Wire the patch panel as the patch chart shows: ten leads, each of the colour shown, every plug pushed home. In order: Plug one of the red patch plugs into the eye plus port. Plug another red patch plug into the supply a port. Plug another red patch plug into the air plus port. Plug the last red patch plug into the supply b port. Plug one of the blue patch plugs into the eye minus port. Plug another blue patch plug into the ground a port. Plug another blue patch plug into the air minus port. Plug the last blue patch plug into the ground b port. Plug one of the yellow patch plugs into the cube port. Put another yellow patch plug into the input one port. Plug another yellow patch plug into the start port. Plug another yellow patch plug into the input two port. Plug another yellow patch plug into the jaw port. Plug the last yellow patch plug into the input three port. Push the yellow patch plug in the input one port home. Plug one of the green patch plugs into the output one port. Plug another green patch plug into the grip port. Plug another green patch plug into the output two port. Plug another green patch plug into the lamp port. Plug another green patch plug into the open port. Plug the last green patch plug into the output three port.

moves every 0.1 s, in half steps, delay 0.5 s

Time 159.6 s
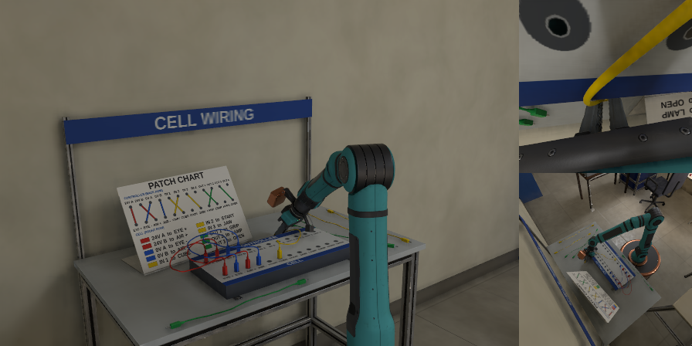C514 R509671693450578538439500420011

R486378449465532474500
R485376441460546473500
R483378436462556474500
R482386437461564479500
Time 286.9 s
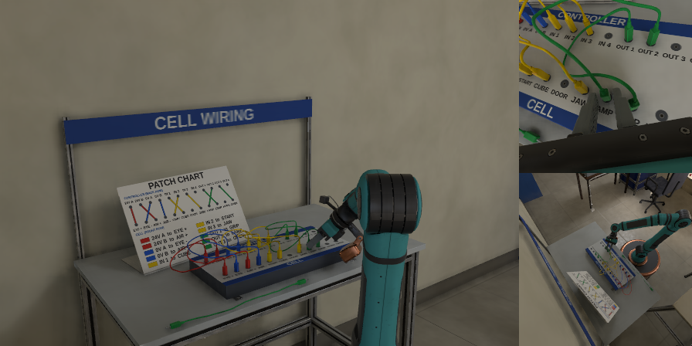C514 R534659636436571530542500591023

R524422472500488496500
R512402461501474491500
R483396447501456484500
R456402433498440480500
R439420427499430476500
R436436428500424477500
R438450433505422477500
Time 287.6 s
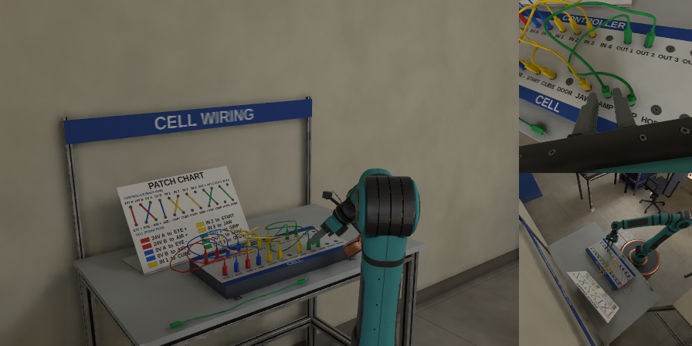C514 R537649633436572526537499593023

R440456437506422478500
R443462439508422479500
R445466440510422480500
R446470439512420481500
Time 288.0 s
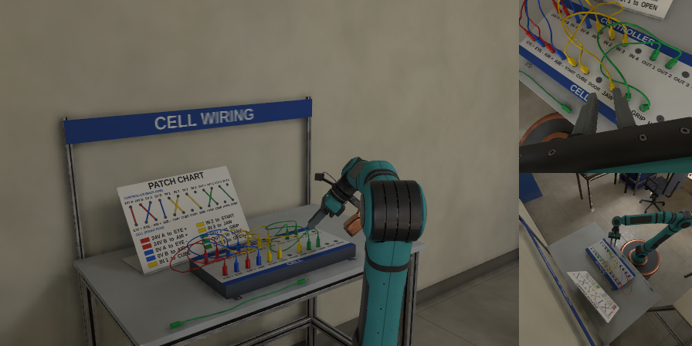C514 R530636623440580507507496600023

R447476441513420482500
R448482443516422486500
R449488445516422489500
R451492446518422490500
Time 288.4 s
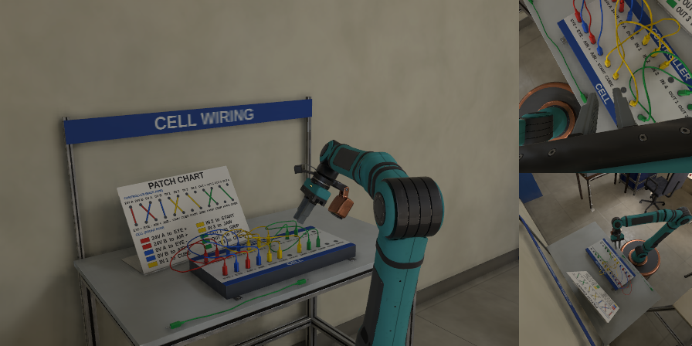C514 R519628612455588484457494590023

R451494446517422492500
R450496448518422494500
R450498451518422497500
R449498452522424499500
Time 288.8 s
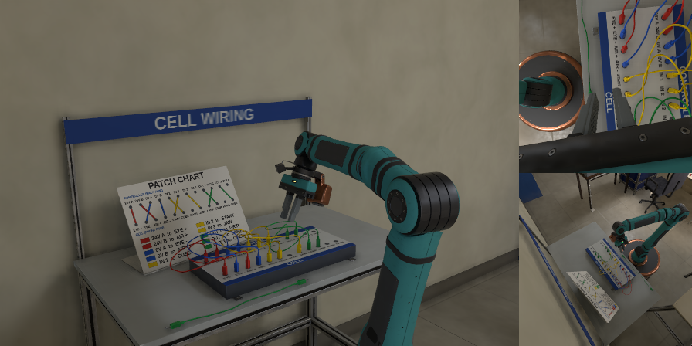C514 R510625602474593476421494561023

R449498452522424502500
R448496451520424505500
R447496453519422507500
R445496452520424510500
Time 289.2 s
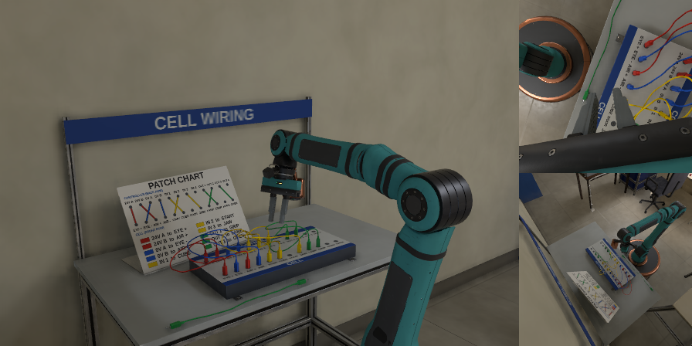C514 R502625594489597478402493519023

R443496451520424513500
R442496450519424514500
R440496449517424518500
R436498447516424519500
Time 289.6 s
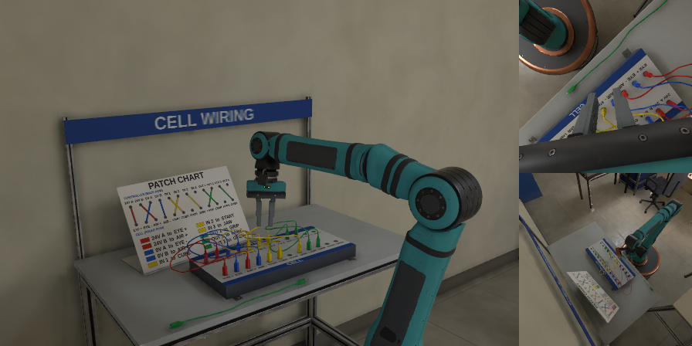C514 R493624586496599487404493473023

R436498444515424521500
R432498442514424523500
R430502438512426526500
R427510436509426527500
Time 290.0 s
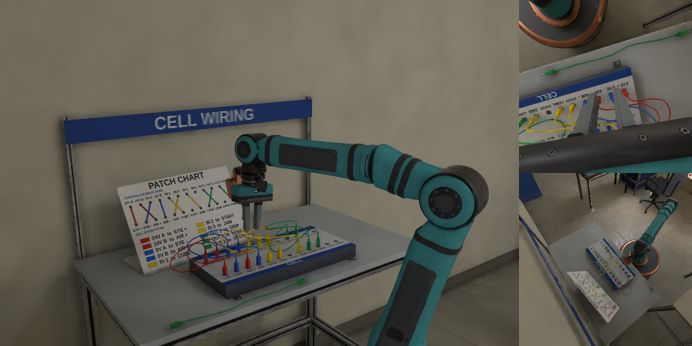C514 R483624578493600496426492433023

R427520432507426528500
R425536431506424529500
R426554429504424528500
R428574430500426531500
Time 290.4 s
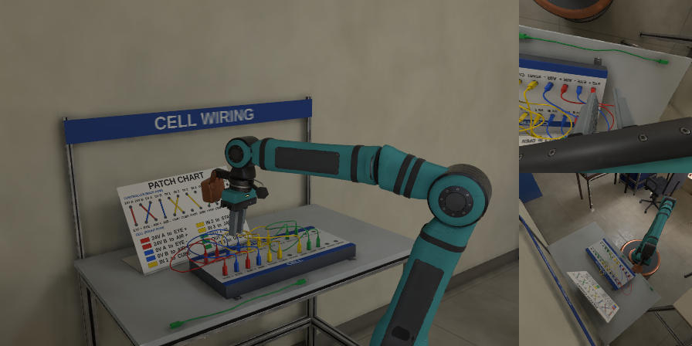C514 R472624568482598499464493407023

R427590427497428531500
R427600427495432535500
R427604427493440534500
R436596437491458530500
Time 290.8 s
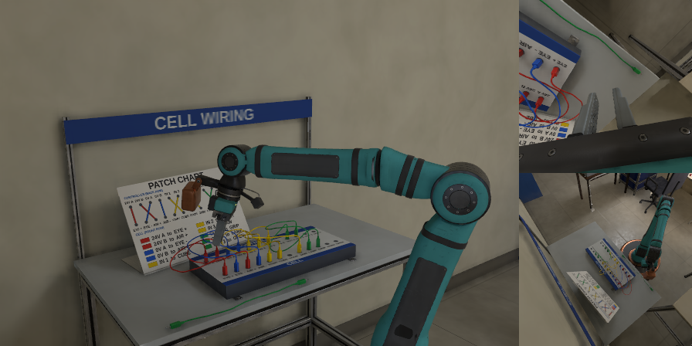C514 R461628558471595494502494400023

R449580450490476524500
R468552468492490516500
hold
hold
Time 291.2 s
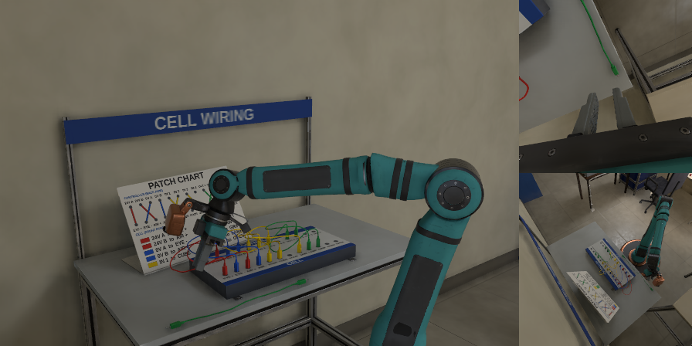C514 R448643546461589478544498410023

R501500498
hold
hold
hold
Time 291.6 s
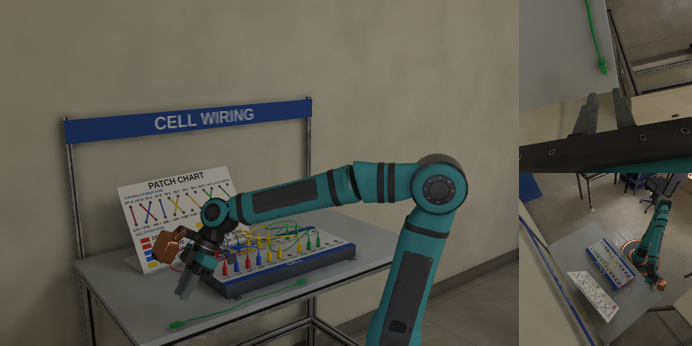C514 R440656538454583468557500418023

hold
R502498501
hold
hold
R503498499
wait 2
R501510498493498507500
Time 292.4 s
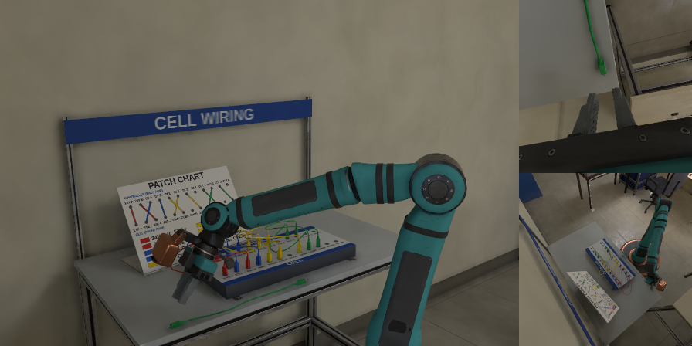C514 R440657538453582468557500418023

R499524497488496516500
R500538496483498525500
R499544494480500528500
R496550495482504526500
R491552495486504522500
R491548495491504515500
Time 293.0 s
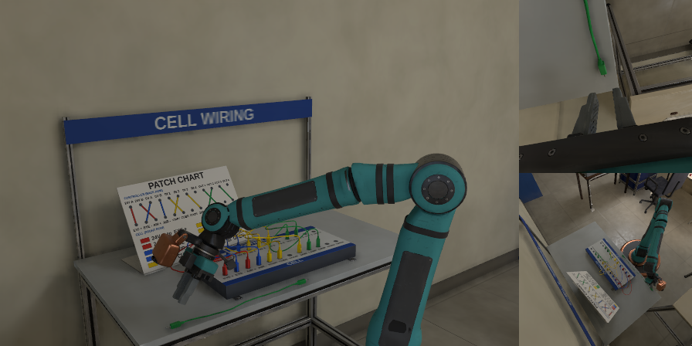C514 R440659538449578463558500419023

R494540494
R499524494
hold
R501502498
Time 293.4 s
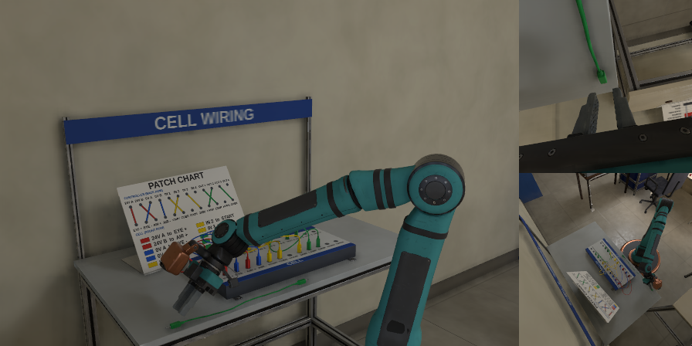C514 R439667537439567457557500418023

hold
hold
R501498498500500500477
hold
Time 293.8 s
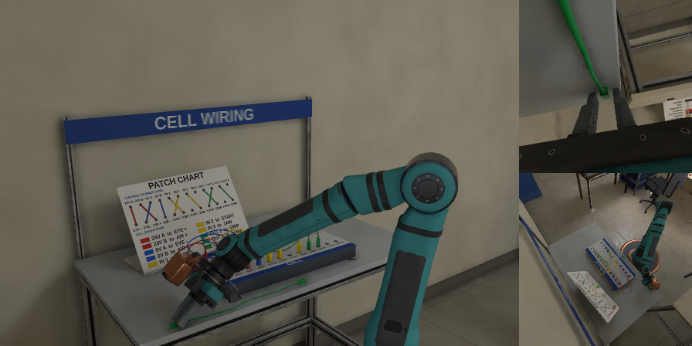C514 R438672536437564456557500418023

hold
hold
hold
hold
R502476501501498498500
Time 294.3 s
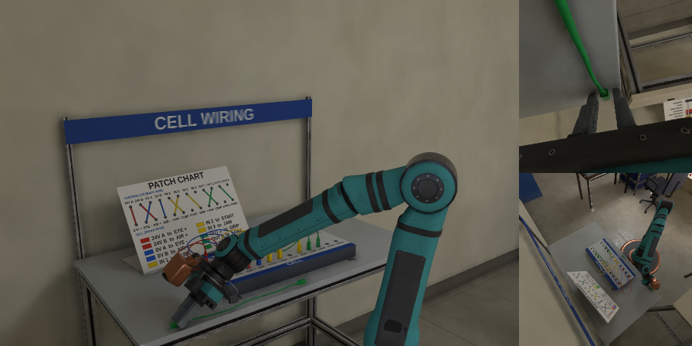C514 R438672536437564456557500418011

R502452504501496498500
R505418508504492498500
R506394509505490496500
R508370514507490493500
R511354521506494490500
R512346526507500488500
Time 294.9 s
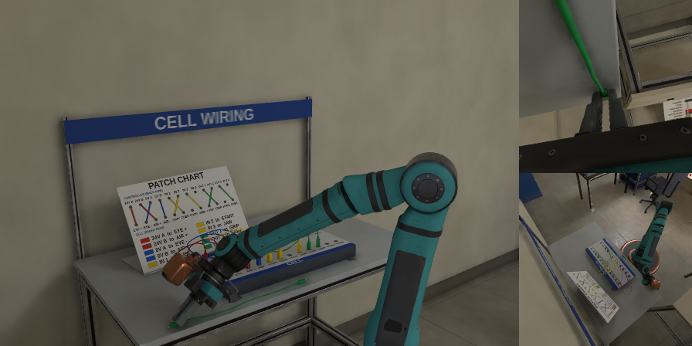C514 R438668537438565456558500418011

R515344533508508486500
R514344534508516484500
R515346537508520484500
R515346537508526484500
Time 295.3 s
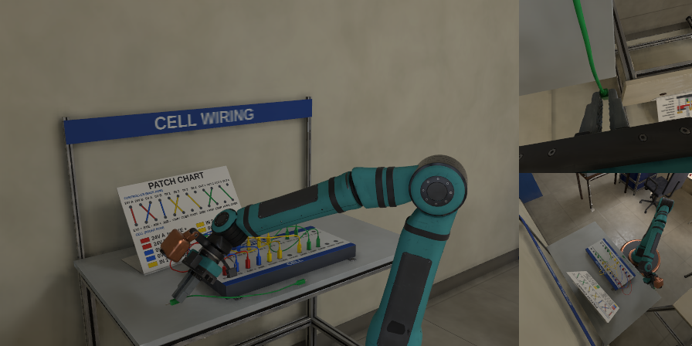C514 R439650539442568455561500421011

R516344538508530484500
R518344539505534484500
R517344541505538484500
R517346541502542485500
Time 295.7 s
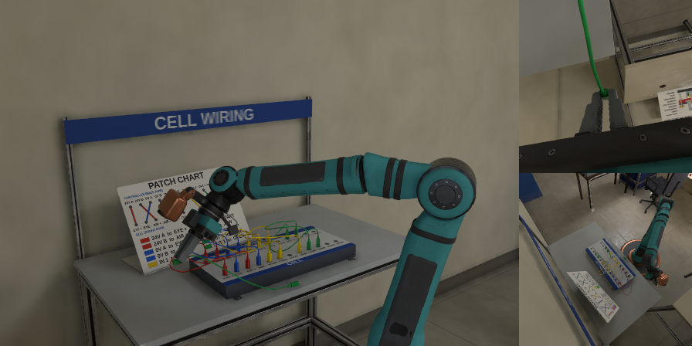C514 R441621546446576463554498416011

R519346542501546487500
R519346542497550489500
R521346546496556491500
R525348551493560493500
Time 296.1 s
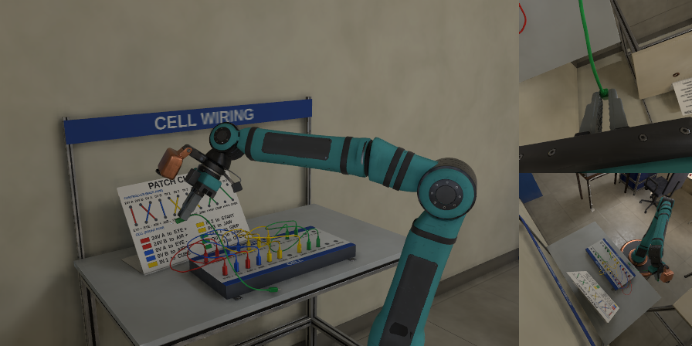C514 R444598552448581475539497408011

R531352557491566495500
R545368572491570495500
R561388587491576492500
R575422600489578491500
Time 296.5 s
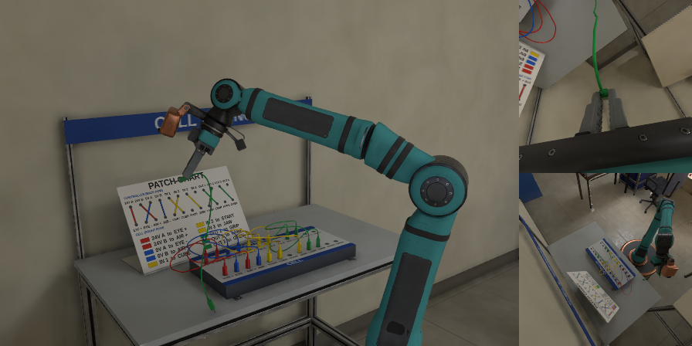C514 R447569560449585491507493400011

R585448606488580488500
R591474608487580487500
R592488606484580488500
R590496602481580488500
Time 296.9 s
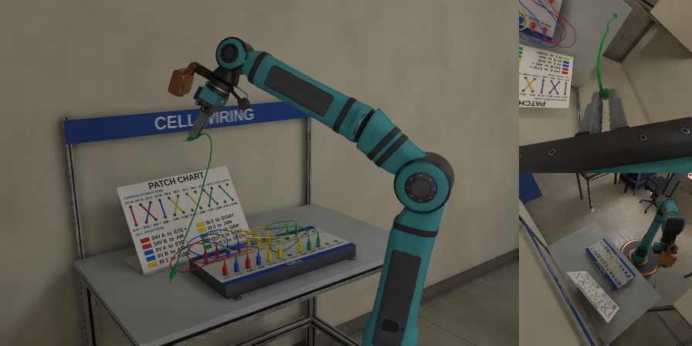C514 R453549571451587505471489405011

R585500595482574491500
R561502565488554493500
R533502534
hold
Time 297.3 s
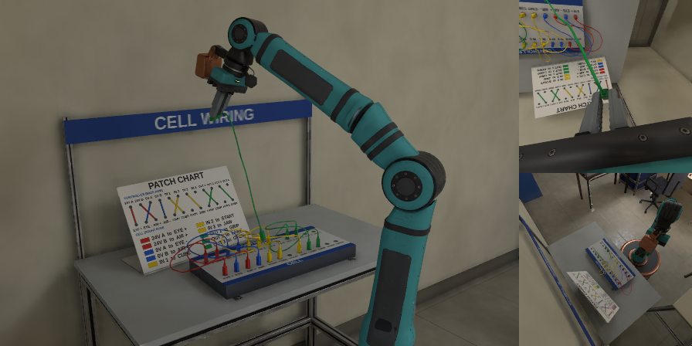C514 R467542589461591517431484429011

hold
hold
hold
hold
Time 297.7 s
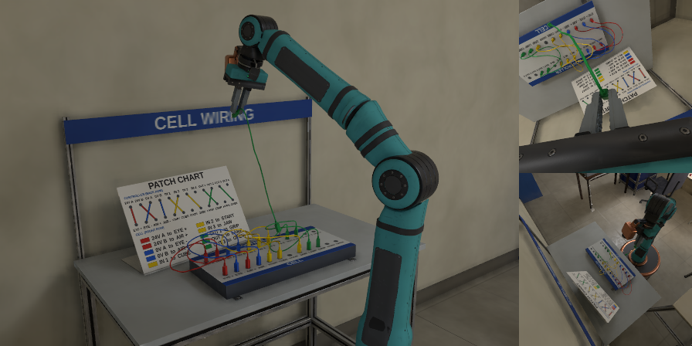C514 R478542602472594521410483459011

hold
R507498504497504501500
R529500529492526502500
R555500560486550503500
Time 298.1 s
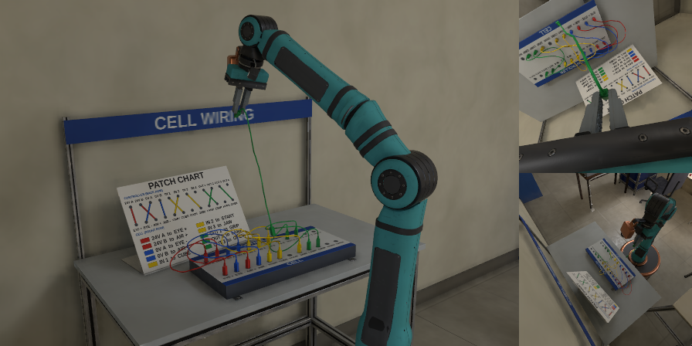C514 R478543602473594522410483459011

R575500581482570503500
R582500588481578505500
R583502591481580507500
R583502594483580508500
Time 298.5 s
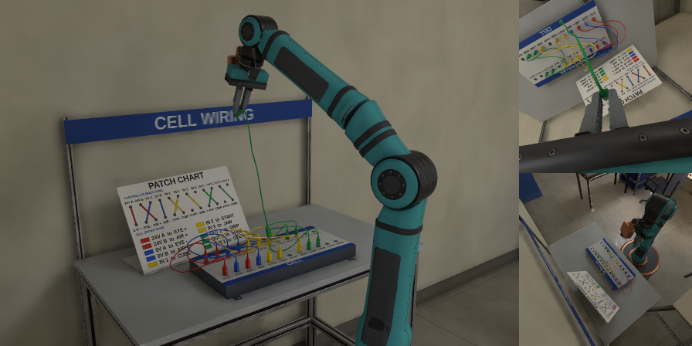C514 R479543603473594521409482463011

R585502595484580511500
R585502595484578514500
R586502597485578517500
R587500598486578519500
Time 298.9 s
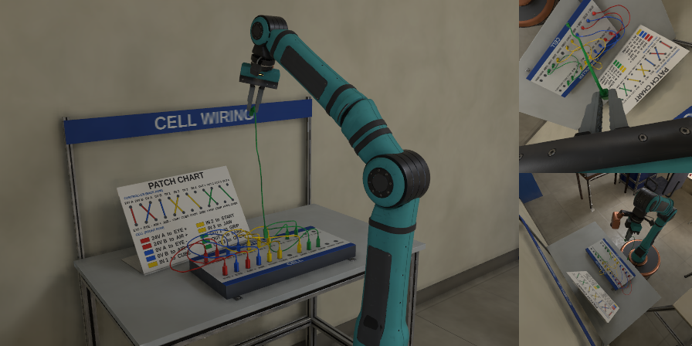C514 R493543619479596520404476511011

R590500602485578521500
R592502606484578523500
R596500611484576526500
R599502615485576528500
